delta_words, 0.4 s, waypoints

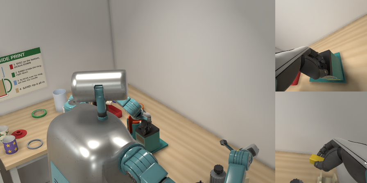R 393 930 1124, -12 76 64, 91 -17 37, 19, tips 15 29 124, 21 62 126, 4 63 125. L -11 1016 1460, 0 100 0, -41 0 -91, 20, tips 15 -30 124, 24 -64 126, 7 -65 126. Base. Camera 1172, -2 47 88, 100 5 0

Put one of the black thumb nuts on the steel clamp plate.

R right 0 close 15t501516495i499490497m500495498 L up 11 close 15t501484495i499507498m500507497
